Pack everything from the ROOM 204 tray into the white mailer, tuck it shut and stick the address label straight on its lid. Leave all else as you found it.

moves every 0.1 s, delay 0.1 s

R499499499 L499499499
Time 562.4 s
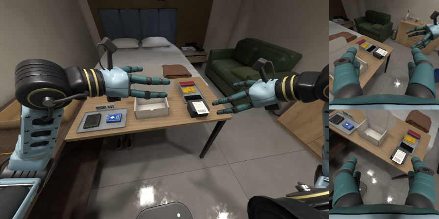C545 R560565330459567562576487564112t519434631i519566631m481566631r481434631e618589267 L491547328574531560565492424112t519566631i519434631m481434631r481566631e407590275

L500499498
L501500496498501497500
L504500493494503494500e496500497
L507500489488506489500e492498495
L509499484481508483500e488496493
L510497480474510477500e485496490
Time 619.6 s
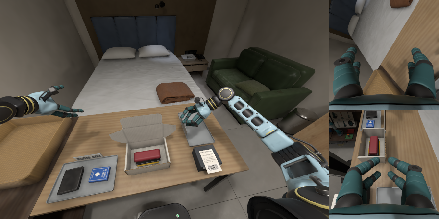C545 R530615346425564487484500599016t519484631i519516631m481515631r481484631e607592285 L394584347504558581558565451112t519566631i519434631m481434631r481566631e376563228

R507500517 B488508500
R508500515 B489508500
R507500514 B489507500
R507499513 B490507500
R507499513 B490507500
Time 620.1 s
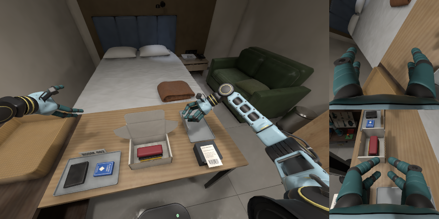C545 R534615353425564487484500599016t519484631i519516631m481515631r481484631e604591290 L394584347504558581558565451112t519566631i519434631m481434631r481566631e376563228

R506499512 B491506500
R505500511 B492505500
R505500510 B493505500
R506500509 B493505500
R504500508 B494504500
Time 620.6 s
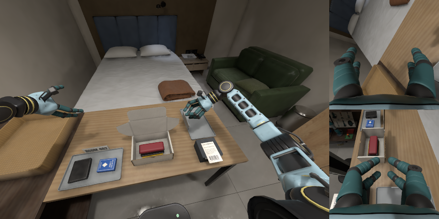C545 R536615358425564487484500599016t519484631i519516631m481515631r481484631e600591293 L394584347504558581558565451112t519566631i519434631m481434631r481566631e376563228

R503499506 B495503500
R503499505 B496503500
R503500504 B497502500
R503499503 B498501500
hold
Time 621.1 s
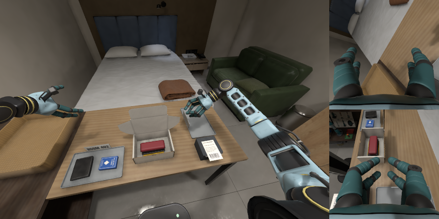C545 R537615361425565488484500599016t519484631i519516631m481515631r481484631e599590295 L394584347504558581558565451112t519566631i519434631m481434631r481566631e376563228

B499501500
hold
hold
hold
hold
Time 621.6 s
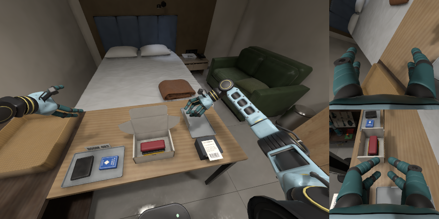C545 R537615362425565488484500599016t519484631i519516631m481515631r481484631e599590295 L394584347504558581558565451112t519566631i519434631m481434631r481566631e376563228

R500500499 L502500499t500499500i500501500m500501500r500499500
R496504498 L506504498498503498500t500488500i500512500m500512500r500488500
R492508497 L512510497496506496500
R489511497 L519517497493510493500t500489500i500511500m500511500r500489500
R489510498 L524523497491513491500t500489500i500511500m500511500r500490500
R492507499 L528525497489515490500t500489500i500511500m500511500r500489500
